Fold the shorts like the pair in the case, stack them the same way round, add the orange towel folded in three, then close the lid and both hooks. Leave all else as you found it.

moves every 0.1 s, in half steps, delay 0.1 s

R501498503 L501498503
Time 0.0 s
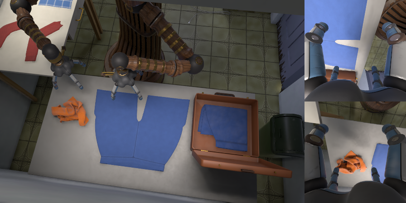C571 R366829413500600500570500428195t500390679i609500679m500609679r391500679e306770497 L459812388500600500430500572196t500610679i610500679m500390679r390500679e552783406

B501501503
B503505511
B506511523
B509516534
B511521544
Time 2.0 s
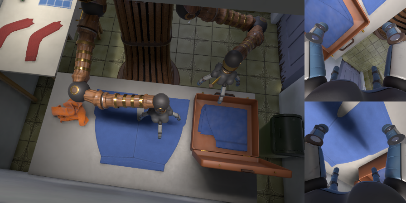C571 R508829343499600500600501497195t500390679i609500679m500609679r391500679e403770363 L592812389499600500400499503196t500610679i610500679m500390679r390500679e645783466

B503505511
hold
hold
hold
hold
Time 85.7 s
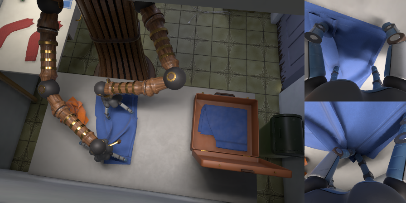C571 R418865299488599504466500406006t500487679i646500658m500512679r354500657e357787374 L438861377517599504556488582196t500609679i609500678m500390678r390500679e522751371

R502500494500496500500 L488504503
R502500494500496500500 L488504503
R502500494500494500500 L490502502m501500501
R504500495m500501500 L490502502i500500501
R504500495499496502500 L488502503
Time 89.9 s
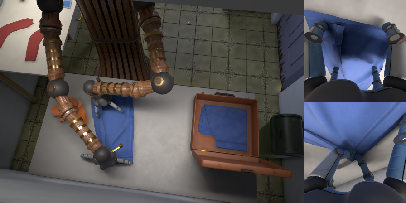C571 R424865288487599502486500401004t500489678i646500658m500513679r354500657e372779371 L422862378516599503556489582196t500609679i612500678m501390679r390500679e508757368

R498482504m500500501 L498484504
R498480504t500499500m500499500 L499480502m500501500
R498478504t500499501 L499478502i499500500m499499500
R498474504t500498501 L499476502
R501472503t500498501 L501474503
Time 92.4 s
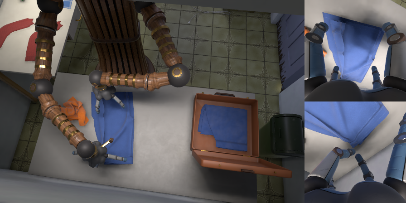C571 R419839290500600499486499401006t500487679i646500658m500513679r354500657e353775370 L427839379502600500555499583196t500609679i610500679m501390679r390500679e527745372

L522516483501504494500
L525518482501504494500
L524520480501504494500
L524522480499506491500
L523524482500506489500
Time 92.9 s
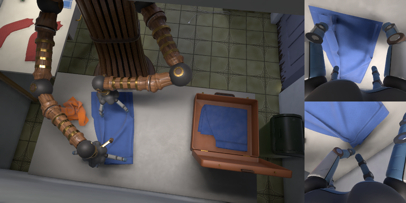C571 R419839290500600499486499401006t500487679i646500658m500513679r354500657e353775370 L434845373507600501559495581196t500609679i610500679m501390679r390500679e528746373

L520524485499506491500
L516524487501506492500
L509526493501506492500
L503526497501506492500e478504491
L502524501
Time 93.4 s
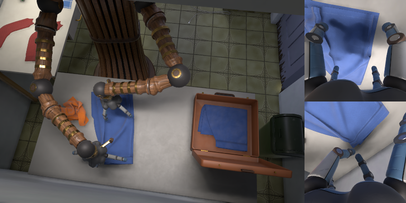C571 R419839290500600499486499401006t500487679i646500658m500513679r354500657e353776370 L439852370515599502563489577196t500609679i610500679m501390679r390500679e525747372

L499522502
L499520502
L499520502
L497518501
L497516503
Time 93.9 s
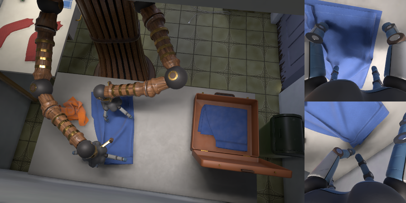C571 R419839290500600499486499401006t500487679i646500658m500513679r354500657e352776370 L439858369517599502563487576196t500609679i610500679m501390679r390500679e523751371

L497512503
L497508503
L492504503
L488500503
L486498503
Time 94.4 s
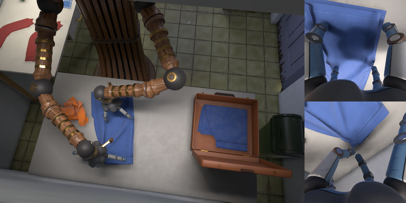C571 R419839290500600499486499401006t500487679i646500658m500513679r354500657e352776370 L437861370517599502563488576196t500609679i610500679m500390679r390500679e521753371

L486498503
L488498503
L487498505
L485498504
L486498503
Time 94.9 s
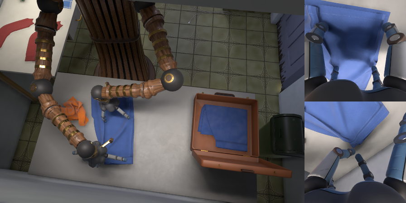C571 R419839290500600499486499401006t500487679i646500658m500513679r354500657e353776370 L434861370517599502563488576196t500609679i610500679m500390679r390500679e518754370

L488500503e485500496
L487500505
L485498504
L486498503
L488498503
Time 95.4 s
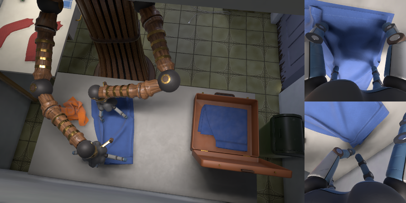C571 R419839290500600499486499401006t500487679i646500658m500513679r354500657e353776370 L430861370517599502563488577196t500609679i610500679m500390679r390500679e515754369

L487500505
L487500505
L487498505
L486498503
L486500503
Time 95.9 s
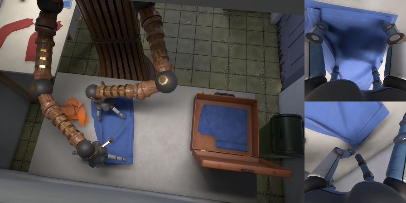C571 R419839290500600499486499401006t500487679i646500658m500513679r354500657e353776370 L426861371517599502563488576196t500609679i610500679m500390679r390500679e511755368

L485500504
L487498505
L492498503
hold
hold
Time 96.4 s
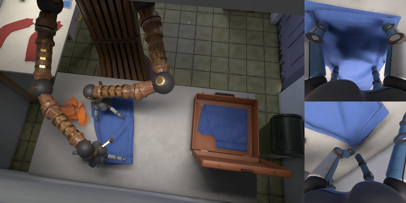C571 R419839290500600499486499401006t500487679i646500658m500513679r354500657e353776370 L423861371517599502563488577196t500609679i609500679m500390679r390500679e509756368

hold
hold
hold
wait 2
L496498498
L494498493
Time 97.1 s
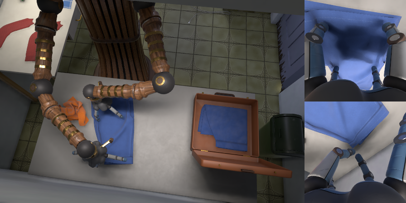C571 R419839290500600499486499401006t500487679i646500658m500513679r354500657e352776370 L423861371517599502563488576196t500609679i609500679m500390679r390500679e509756368

L491498490
L491498490e488496497
L491498492498500499500
L492498492m500499499
L492498492
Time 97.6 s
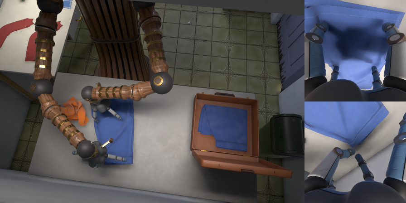C571 R419839290500600499486499401006t500487679i646500658m500513679r354500657e353776370 L421861368517599502563488577196t500609679i609500679m500391679r390500679e506755367

L493498491
L493498491
L492498492m499499500
L491498492
L491498492
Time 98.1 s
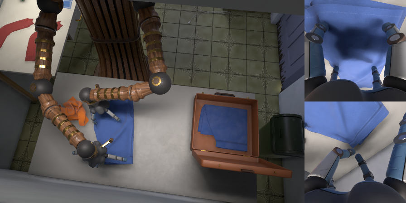C571 R419839290500600499486499401006t500487679i646500658m500513679r354500657e353776370 L419860366517599502563488576196t500609679i609500679m500390679r390500679e504755367

L492498492
L494496493m500501500
L495492496
L498488499
L499486502
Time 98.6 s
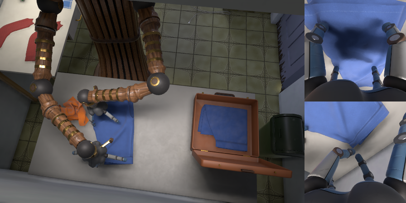C571 R419839290500600499486499401006t500487679i646500658m500513679r354500657e352776370 L417860363517599502563488576196t500609679i609500679m500390679r390500679e503755367

L501482503
L501478503
L499476502e501484498
L499474502e501482498
L501470503e503484499
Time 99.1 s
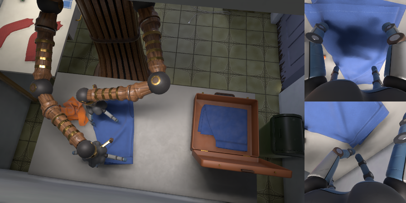C571 R419839290500600500486499401006t500487679i646500658m500513679r354500657e352776370 L417854363517599501563488577196t500609679i609500679m500390679r390500679e504751366

L506468502499496502500e513486501
L509468499499490506500
L523466497499488508500
L537466496499486508500
L550466495499486508500
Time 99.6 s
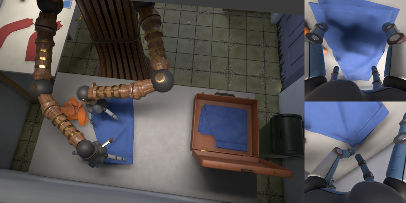C571 R419839290500600499486499401006t500487679i646500658m500513679r354500657e352776370 L421845363512599501558492581196t500609679i610500679m500390679r390500679e514747368

L560468491497486507500e575484523
L569468491497486507500e583476529
Re507496499 L572468490499486506500
L574470490499488506500
L572472490499490506500
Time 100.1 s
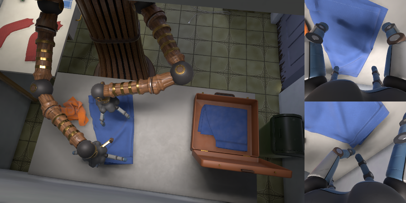C571 R419839290500600500486499401006t500487679i646500658m500513679r354500657e352776370 L436838360506600500548497588196t500609679i610500679m500390679r390500679e532741374

R498502504 L567480490500490504500
L561480489498490504500
L549482493498492504500
L538486497499494502500
L522492499
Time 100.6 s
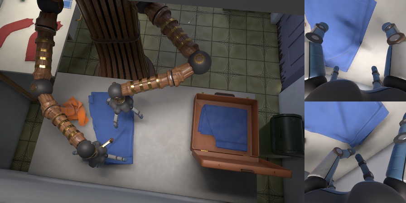C571 R420839290500600499486499401006t500487679i646500658m500513679r354500657e352775370 L454832357500600499540501592196t500609679i610500679m500390679r390500679e551739386

hold
hold
hold
Rt500499501m500501500
Rt500486506i495500504m500514505r505500505
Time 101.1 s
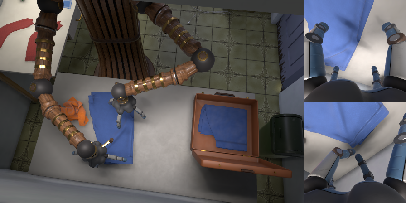C571 R419839290500600500486499401006t500487679i646500658m500513679r354500657e352775370 L456831357500600499539501592196t500609679i610500679m500390679r390500679e554739388

Rt500462510i484500512m500545510r516500512
Rt500427505i473500517m500568507r528500518
Rt500424495i471500515m500577495r530500516
Rt500449491m500554491
Rt500475492i490500504m500530491r510500504
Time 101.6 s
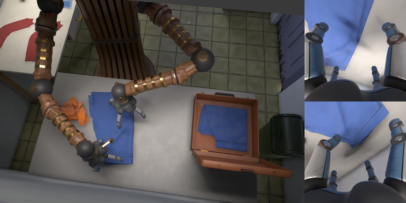C571 R420839290500600499486499401166t500405684i615500676m500590686r384500677e352775370 L457831357500600499539500592196t500609679i610500679m500390679r390500679e554738388

hold
hold
Rm500502499
R497498507t500510500i495500500m500497500r505500500 Lt500496500i496500500m500505500r505500500
R497498518498496499500t500513500i490500500m500491500r510500500 L500500500500502500500t500490500i490500500m500511500r510500500
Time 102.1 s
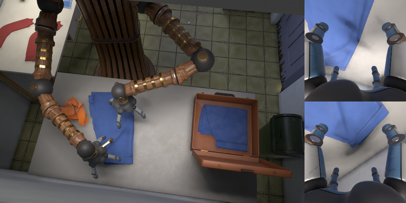C571 R419839290500600499486499401195t500390679i609500679m500609679r390500679e352776370 L457831357500600499539500592196t500609679i609500679m500391679r391500679e554738388

R494498528499492497500t500511500i488500500m500489500r512500500 L501500498501504498500t500489500i489500500m500512500r512500500
R493498532499490497500t500507500i489500500m500489500r511500500 L503500497501504498500t500491500i489500500m500512500r511500500
R493498536501490498500t500505500i489500500m500489500r511500500 L503502497499504497500t500494500i489500500m500512500r511500500e492492494
R493500543501488498500t500504500i489500500m500489500r511500500 L504504495499506497500t500495500i489500500m500512500r511500500e492496494
R493500547499486497500t500505500i489500500m500489500r512500500 L504504495501506498500t500495499i489500500m500512500r511500500
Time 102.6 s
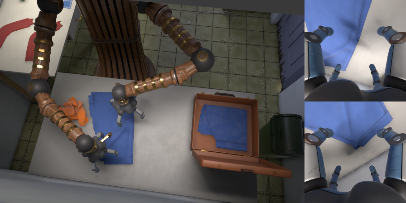C571 R419839298501600499494499400165t500407679i591500679m500592679r409500679e344780374 L458832355502600500542500591164t500594680i591500679m500411679r409500679e553737387

R492500549499486497500t500507500i489500500m500489500r512500500 L504504495502506496500t500493499i489500500m500512500r511500500
R491498551501486498500t500508500i489500500m500489500r512500500e468514514 L505502493500506496500t500492500i489500500m500512500r511500500
R491500553502484496500t500508500i488500500m500489500r512500500 L507506494500508496500t500491500i489500500m500512500r512500500
R492500555500482496500t500508500i488500500m500489500r512500500 L507506494500508496500t500491500i489500500m500512500r512500500
R491502557500482496500t500509500i488500500m500489500r512500500 L505508493500508496500t500491500i489500500m500512500r512500500
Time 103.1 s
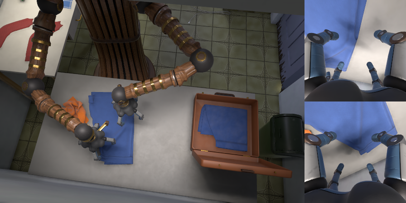C571 R417839311504600497509497400137t500418679i573500679m500574679r428500679e333787379 L460833353505600500548498588133t500582679i574500679m500429679r427500679e552737386

R491504557501480498500t500509500i488500500m500488500r511500500 L506508492502508496500t500491500i488500500m500505500r512500500
R489502556501478498500t500509500i495500500m500495500r505500500e471514518 L508510492502510496500t500491500i495500500m500505500r505500500
R491502557500478496500t500510500i496500500m500495500r504500500e470514520 L507512494500510496500t500489500i495500500m500504500r504500500
R492504555500480496500t500512500m500496500e471516522 L506512496500510496500t500488500i496500500
R492504553500478496500t500504499i491500498m500491498r509500498 L505512493500510496500t500496500i490500499m500508499r509500499
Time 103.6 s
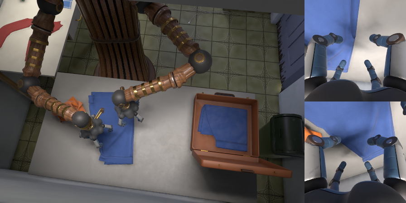C571 R415840326508600496528494404109t500433679i561500679m500563679r439500679e323793386 L462837351508600501556495583107t500566679i562500679m500439679r439500679e550738385

R491504551502476496500t500501500i499500500m500498500r501500500 L505514493500510496500t500499500i498500500m500501500r501500500
R492506549502476496500t500503500m500501500 L506516496501510494500t500498500i501500500
R494506543500476496500 L506516496501510494500
R493506541499478497500m500501500 L503514497502510496500
R495506537499478497500 L503516497502510496500
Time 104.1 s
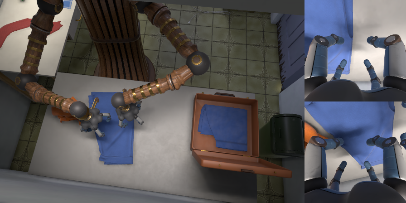C571 R413842339513599498549492413100t500440679i559500679m500560679r441500679e316797392 L464841349513599500563491577100t500560679i559500679m500441679r441500679e547739383

R496508531500476496500 L503518499501510494500
R498508525500476496500e485502511 L500518500501512494500
R498508519498478495500e486500507 L499516502500510496500
R498508514499480497500 L499516502499506497500e491502492
R499508513499486497500 L499518502
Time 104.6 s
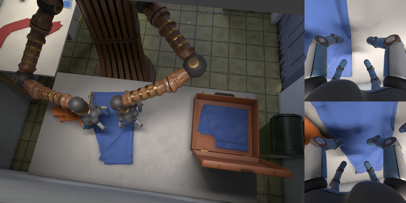C571 R412845346517599499566488426099t500440679i560500679m500560679r441500679e312799396 L464846348517599500570488571100t500560679i559500679m500441679r440500679e544741381

R500512511 L500518500
R501518509 L499520502
R501520507 L499520502
R501522507 L501520503
R499524506500500500500 L501518503
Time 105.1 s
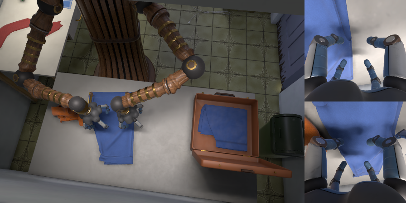C571 R413849348517598499569487429099t500440679i560500679m500560679r441500679e311802398 L464852348518598500570488570100t500560679i559500679m500441679r440500679e543744381

R499524506 L499518502
R500524504 L499518502
R500524504 L499518502
R500522504 L501516503
R498520504 L501514503
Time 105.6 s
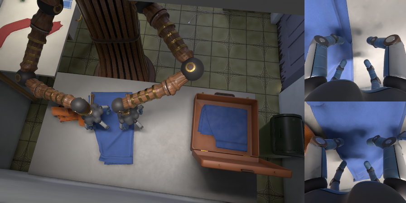C571 R413856349517598500569488429099t500440679i560500679m500560679r441500679e312805401 L464857348517598500570488570100t500560679i559500679m500441679r440500679e543748380

R499518502 L499512502e494508498
R501516503 L499512502e494508498
R501512503 L499510502e494508498
R499510502 L499508502e496508498
R499504502 Le498504499
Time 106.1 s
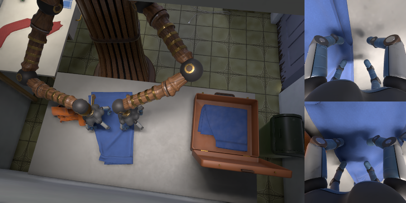C571 R413861349517598500569487429099t500440679i560500679m500560679r441500679e312806402 L464861348517598500570488570100t500560679i559500679m500441679r440500679e542750380

hold
hold
hold
R506500502 L501502503
R512504503 L503504503
R514508502 L506506502
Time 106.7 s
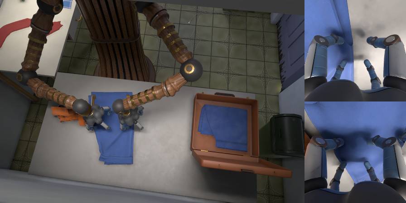C571 R414862349518598500569487429099t500440679i560500679m500560679r441500679e313807402 L464862348517598500570488570100t500560679i559500679m500441679r440500679e542750380

R514508502 L506506502
R508506501 L504504502
R504504502
R502504501 L499502502m500499500
Rr499500500
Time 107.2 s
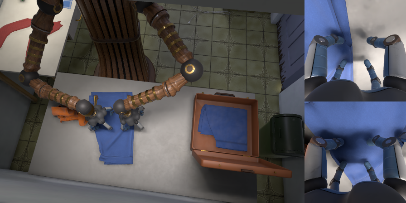C571 R416863349517599500569488429099t500440679i560500679m500560679r441500679e315807401 L465863348517599500570488570100t500560679i560500679m500441679r440500679e543751381

Lm501499500
R502504501t500502500i498500500m500498500r501500500 L502502501t500498500i498500500m501501500r502500500
R499504502t500504499i494500499m500495499r505500499 L499504502t500497499i496500499m500504499r504500499
R497504501t500510498i486500497m500486497r514500497 L497504501t500499500i499500500m500501500r501500500
R497504501t500518495i475500493m500476493r525500493 L497502501t500495500i495500500m500504500r504500500
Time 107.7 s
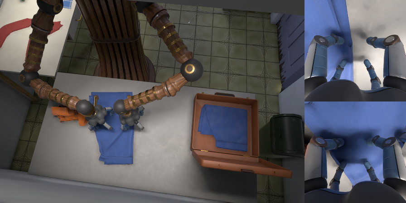C571 R416864349517599500569488428096t500441679i558500679m500558679r442500678e315807401 L465863348517599500570488570098t500558679i559500679m500441678r442500679e543751381

R497504503t500525492i467500488m500467488r533500488 L497502501t500497500i496499500r504500500
R497502503t500520494i475500491m500475491r525500491 L495502502t500490497i485499497m501515497r516500496
R495502502t500509499i490500498m500490499r510500499 Lt500497500i498499500m501502500r503500500
R495504502t500501503i503500505m500503505r498500505 L497502503t500497501i497499501m501503501r503500501
R497504503t500498504i507500506m500507506r494500506 L497500503t500499502i499500502m501501502r501500502
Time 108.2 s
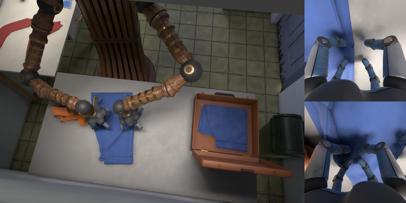C571 R415865349517598500569487429034t500469671i523500668m500523668r477500668e314808402 L464864348517599500570488570080t500550677i549500677m499451677r453500677e542752380

R497504501t500496503i508500505m500507505r493500505 L495500502t500496500i498500501
R497504501t500493504i510500505m500509505r490500505 L495502502t500495500i496499501m501504501r505500500
R495504502t500490505i512500505m500512505r487500505 L495502502t500495500i496499500m501504500r505500500
Rt500492504i507500503m500507503r491500504 L495502502t500495500i496499500m501505500r505500500
R495506502t500492504r492500503 L495504502t500495500i495499500m501505500r505500500
